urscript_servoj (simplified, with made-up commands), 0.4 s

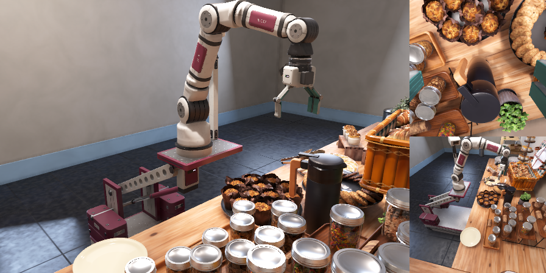R joints 12 20 13 85 -4 76 21, 807 -25 370, -1 0 -100, 34 94 0, 120. Torso joints 372. Camera 1335 -893 608, -70 65 -30, 68 73 -1
servoj([0.2149, 0.3505, 0.2245, 1.4765, -0.0761, 1.3329, 0.3664])
rq_move(0)
set_torso([0.372])

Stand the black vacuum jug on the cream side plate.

servoj([0.1829, 0.5997, 0.1836, 1.1845, -0.0992, 1.3683, 0.4393])
